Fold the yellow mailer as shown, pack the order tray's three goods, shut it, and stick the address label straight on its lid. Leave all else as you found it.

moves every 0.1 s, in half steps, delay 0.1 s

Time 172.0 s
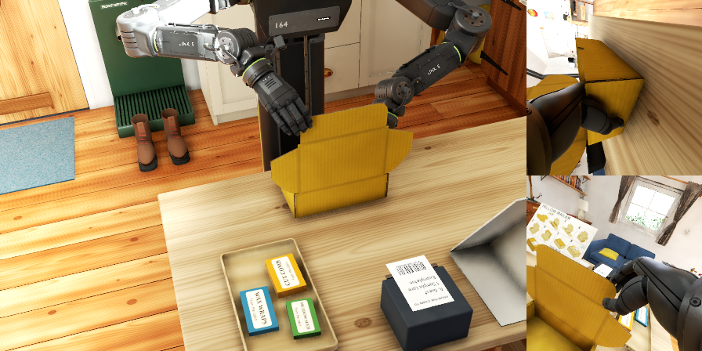C538 R513662498545589491535473410015t513525604i518553605m503553605r490552602l477553591e425640565 L551718523522575438596496528003t513469605i517453603m504453605r489453602l477453592e619669604

R529500503497500499500t500503500i500496500m500496500r500496500l500496500e518498490
R514504487488506497500t500503500i500496500m500496500r500496500l500496500e508508494
R511510474475512493500t500503500i500496500m500495500r500495500l500496500e505518496 Lt506462477m500511494l499501500
R508516468466516491500t500503500i500495500m500495500r500495500l500496500
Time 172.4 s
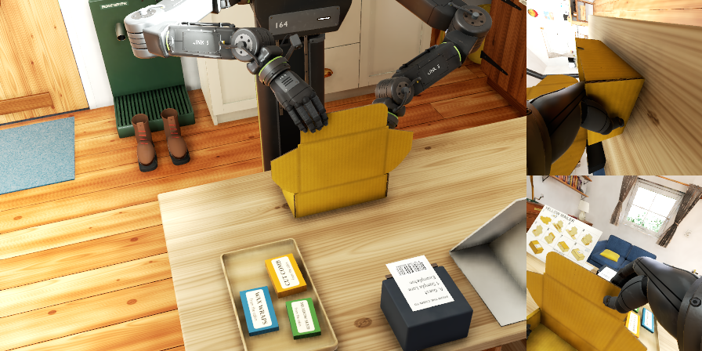C538 R519662497546588487533469411007t513528604i518548605m503548605r490547602l477548591e428640564 L552718523522575437596496528003t513469604i517453603m504453605r489453602l477453592e619669604

R510518472463518490500t499504500i500495500m500495500r500495500l500496500
R508522479460518489500t499500500m501500500r500496500l500497500 Ll500502499
R508528483460518489500t500509497i499494497m501499499r500497500l500497500
R508536488460518489500t502519493i498487494m501497498
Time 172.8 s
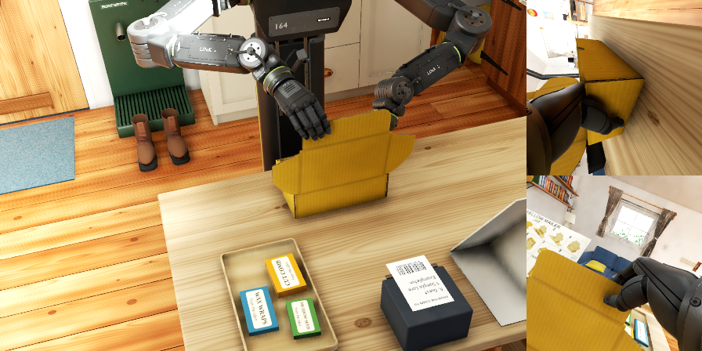C538 R520664492548580464522449417005t513528604i519548607m503544605r490542602l477544591e428649564 L551718523522575438596496528004t513469605i517454603m504453605r489453602l476454592e619669603

R508544488460518489500t502524489i498482492m500495497
R507550491460520489500t502523489i499484493r500496498
R507554491460520487500
R507554495460522487500t502519491r501494497
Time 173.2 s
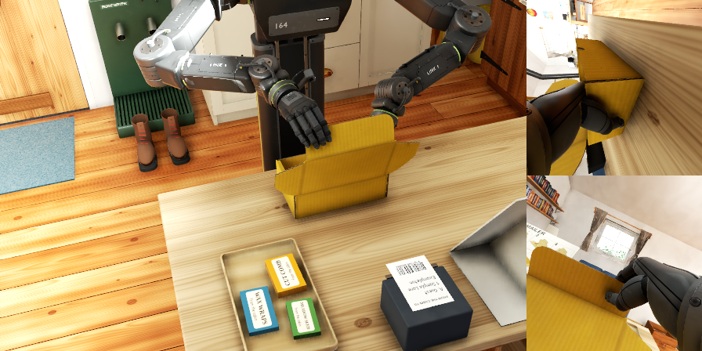C538 R521668490548566442511430429000t514535602i519544605m503544605r489544603l476547593e431664566 L551718523522575438596496528004t513469605i517453603m504453605r489453602l476454591e619669603

R506554498461522486500e536598528
R505552502461522486500e539588531 Ll501502500
R504550505462522488500i497491496
R503554507462522488500
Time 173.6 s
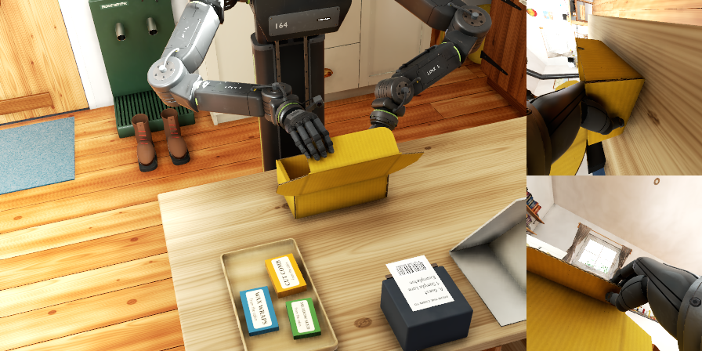C538 R521675488544547423498415447000t512532603i520541604m503545605r488546604l475548593e437679571 L552718523522575438596496528004t513469605i517454603m504453605r489453602l476454592e619669603

R502554510467518488500t504522489i497494497l502494498
R498524512486508493500
R497488514511498500500
R493460520528490505500
